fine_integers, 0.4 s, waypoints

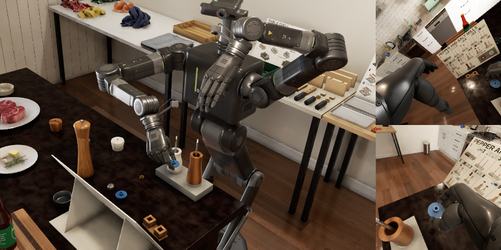R 397 129 174, -31 38 -87, 77 64 1, 23, tips 15 20 124, 15 72 125, 7 45 63, -10 43 56, -22 42 51. L 399 279 490, 0 0 -100, -100 0 0, 96, tips 15 12 123, 21 -106 124, 4 -106 125, -13 -107 122, -28 -104 102. Base. Camera 1270 932 1056, -65 -56 -52, -68 73 7
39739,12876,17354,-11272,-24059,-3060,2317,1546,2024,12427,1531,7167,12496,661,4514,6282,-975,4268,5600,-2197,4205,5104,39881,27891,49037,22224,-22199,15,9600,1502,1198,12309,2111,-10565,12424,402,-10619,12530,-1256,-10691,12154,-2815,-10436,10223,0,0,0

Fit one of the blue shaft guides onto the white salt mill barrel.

31893,1362,22286,-9863,-24489,-2597,813,1645,3629,12102,1719,5633,12116,664,4435,6346,-989,4207,5625,-2166,4207,5106,39778,27812,49087,22234,-22208,5,9600,1501,1197,12309,2112,-10565,12424,402,-10619,12530,-1257,-10691,12154,-2816,-10436,10223,-5,5,0
